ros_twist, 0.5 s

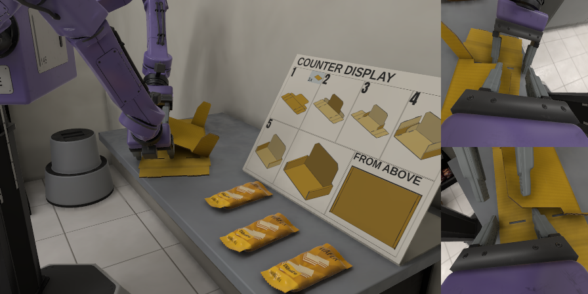R 390 -102 20, -2 74 -67, 100 5 3, 72. L 382 -67 71, 1 -73 -68, -100 -6 5, 50. Base. Camera 545 -1030 386, 1 94 -35, 100 -1 0

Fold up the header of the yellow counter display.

right_twist: {linear: {x: 0.000, y: 0.000, z: 0.000}, angular: {x: 0.00, y: 0.00, z: 0.00}}
right_gripper: {position: 0.070}
left_twist: {linear: {x: 0.099, y: 0.005, z: 0.117}, angular: {x: 0.00, y: 0.00, z: 0.00}}
left_gripper: {position: 0.050}
cmd_vel: {linear: {x: 0.000, y: 0.000}, angular: {z: 0.000}}
